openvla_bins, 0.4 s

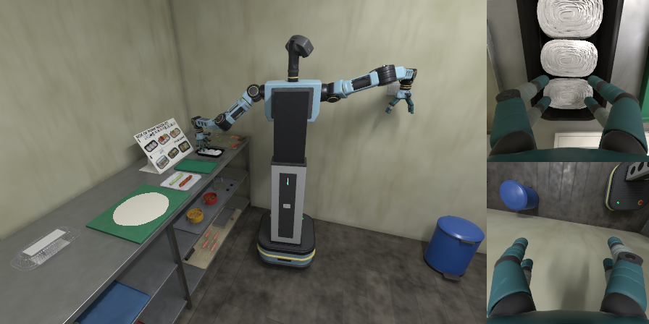R 995 -326 1507, 5 89 45, -98 -5 21, 112, tips 19 -66 131, 19 66 131, -19 66 131, -19 -66 131. L -307 -109 1861, 19 90 39, -39 44 -81, 55, tips 19 36 131, 19 -35 131, -19 -35 131, -19 35 131. Base. Camera 1576, -5 -89 -45

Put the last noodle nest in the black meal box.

128 128 128 128 128 128 255 128 128 128 128 128 128 128 128 128 128 128 128 112 128 135 126 130 124 141 128 128 128 128 128 128 128 128 128 128 128 128 128 128 128
